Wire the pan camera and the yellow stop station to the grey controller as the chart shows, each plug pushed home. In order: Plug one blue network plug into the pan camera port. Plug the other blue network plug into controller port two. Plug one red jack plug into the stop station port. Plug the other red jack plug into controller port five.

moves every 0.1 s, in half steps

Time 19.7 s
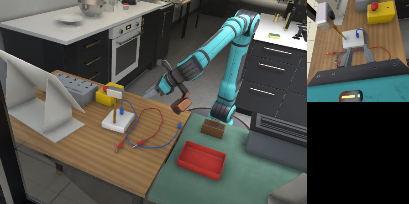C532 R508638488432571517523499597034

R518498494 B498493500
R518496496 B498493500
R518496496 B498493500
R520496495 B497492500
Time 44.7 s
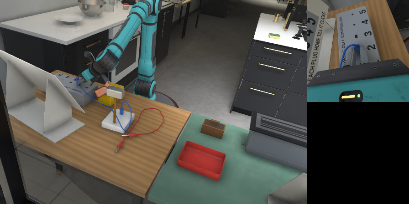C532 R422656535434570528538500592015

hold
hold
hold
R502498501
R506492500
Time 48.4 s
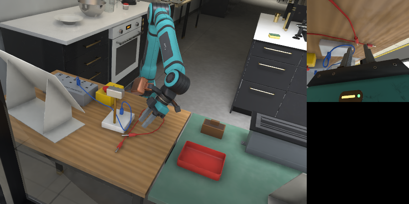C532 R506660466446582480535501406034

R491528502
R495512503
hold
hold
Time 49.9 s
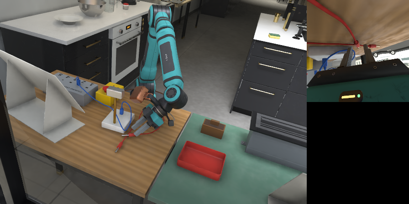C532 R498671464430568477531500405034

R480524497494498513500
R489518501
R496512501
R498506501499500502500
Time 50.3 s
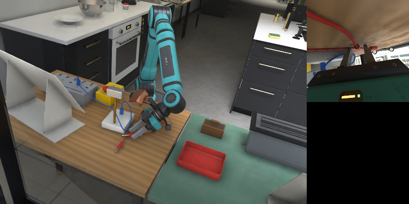C532 R496675464428564475532500405034

hold
hold
R499496502500500500466
hold
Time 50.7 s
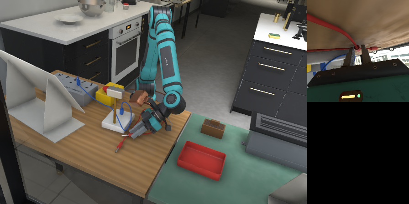C532 R496675464427564476532500405014

hold
hold
R499496502
R499484502
R499470502
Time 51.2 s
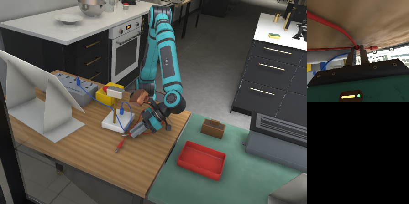C532 R496674464427564476532500405013

R498456501
R498454501
R498466501
hold
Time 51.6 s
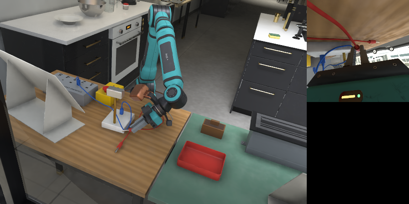C532 R496668464427564476532500405013

hold
hold
R501484502501498498500
R501466502502496494500
R505434505503494488500
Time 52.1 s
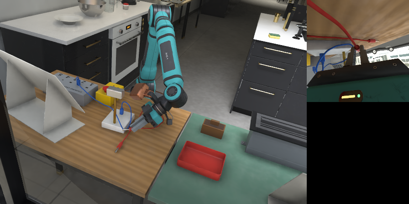C532 R496667464428564475532500405013

R508408508504490485500
R513384514508490479500
R515372523511490476500
R516368533513492468500
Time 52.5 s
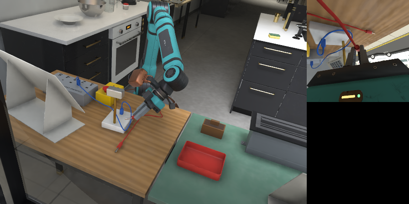C532 R498652465435571474537500407013

R516372550514496464500
R516386571518502457500
R513402590519508451500
R504428609523516444500
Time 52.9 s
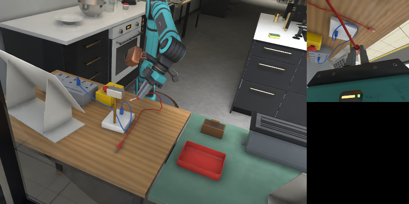C532 R501630475455587481538500408013

R494452625523522438500
R481480634521528437500
R470500637519532437500
R458518634516534438500
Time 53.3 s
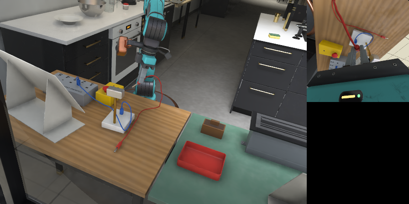C532 R500624496487599495524498403013

R450528627514536440500
R442536619509536442500
R435538613506536446500
R428538607503534449500
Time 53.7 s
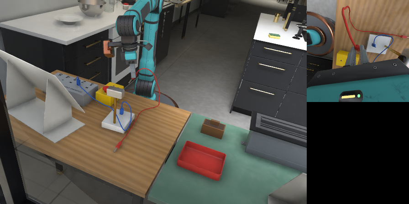C532 R491630516522598499504499400013

R423538602501532451500
R420536599498530452500
R418536592496530451500
R420534582495528457500
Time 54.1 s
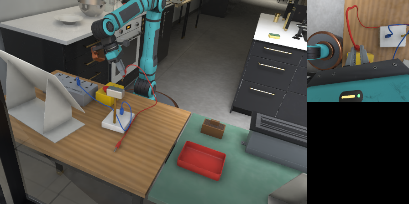C532 R480635531545589493487499401013

R427534572493524463500
R445534552495516474500
R464532536496510482500
R483528518
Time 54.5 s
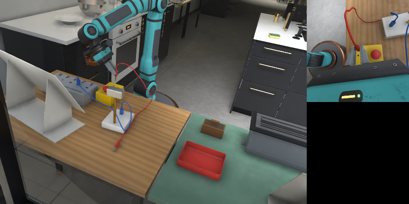C532 R468641542562577483474499404013

R494524509
R499516504
R502510501
hold
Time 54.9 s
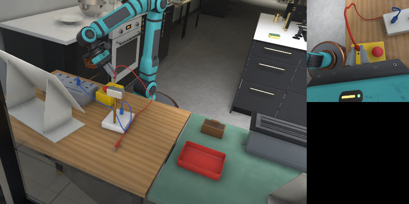C532 R466646544563575482473500404013

hold
R501498502
hold
hold
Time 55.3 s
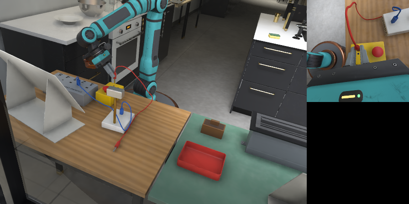C532 R466646544563575482473500404013

hold
hold
R504498501
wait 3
R501498502
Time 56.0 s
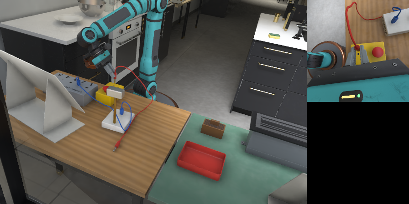C532 R467646544563575482473500404013

hold
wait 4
R501500504
R498502508
R495508511501500498500
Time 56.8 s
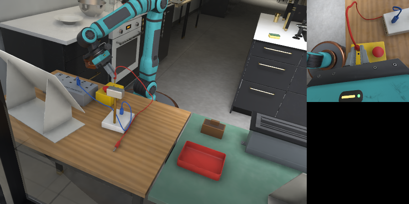C532 R467646544563575482473500404013

R494512515
R494516513
R495516511499500498500
R498516508
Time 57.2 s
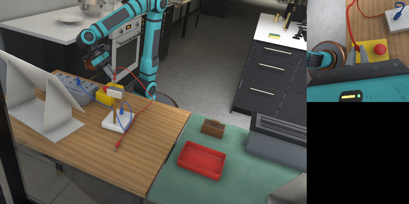C532 R465649546564575482473500404013

R498516506
R501514504
R501514502
R502510501
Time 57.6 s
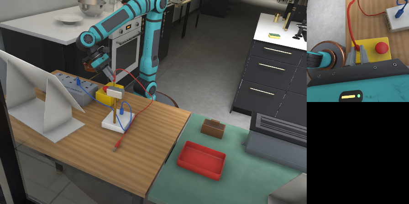C532 R465652547565574482472500404013

R502506501
R501504502
R501500502
hold
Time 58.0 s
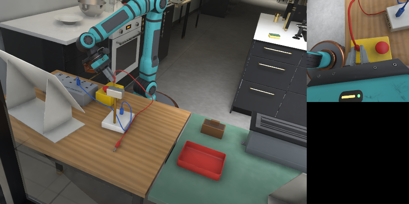C532 R465653546564574481472500404013

hold
R501502502
R502508501
R502516501
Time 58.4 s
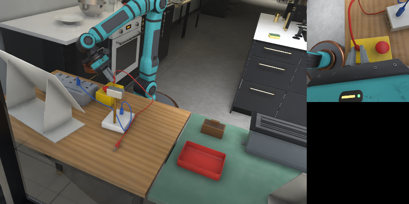C532 R465654546564574481472500404013

R502520501
R501524502
R502526501
R502524501
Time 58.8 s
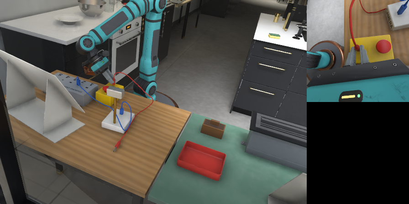C532 R465657546565574481473500404013

R502528501501500502500
R504524501
R504520501
hold
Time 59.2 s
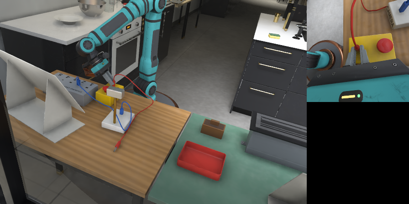C532 R465659546565574481473500404013

hold
R502510501
R502506501
R502500501
R502496501
hold
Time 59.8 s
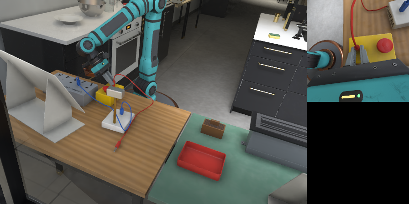C532 R465659546565574482473500404013

hold
R501496502499500502521
hold
hold
